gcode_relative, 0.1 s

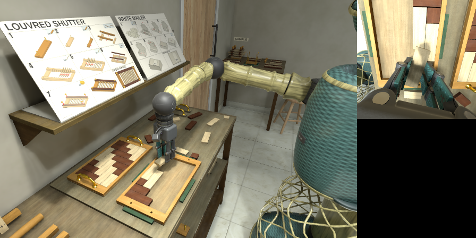R 757 103 88, 0 -1 -100, 83 -56 0, 32. Camera 617 797 634, 11 -87 -47, -99 -13 0

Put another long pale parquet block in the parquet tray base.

G91 G1 X1.7 Y23.3 Z-2.3 A0.2 B0.2 C2.5 S0.0
